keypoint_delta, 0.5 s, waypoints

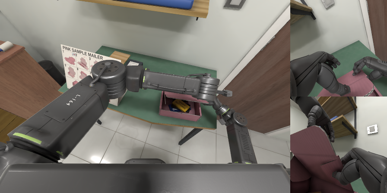R 292 521 344, -78 44 45, 3 -69 72, 1, tips 13 29 103, 18 42 106, 4 43 104, -11 42 101, -24 40 92. L 252 433 322, 24 97 7, -13 11 -99, 59, tips 13 -4 104, 18 -75 106, 3 -75 105, -10 -75 102, -23 -74 92. Base. Head 0 56. Camera 1439, 0 83 56, 100 0 0

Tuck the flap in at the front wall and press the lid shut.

R498503502500497503500504497t502529485i498481491m500490494r500497499l499499499 L497514487499500496501499504t500501500m501499500r500500500l500500500 B500500500
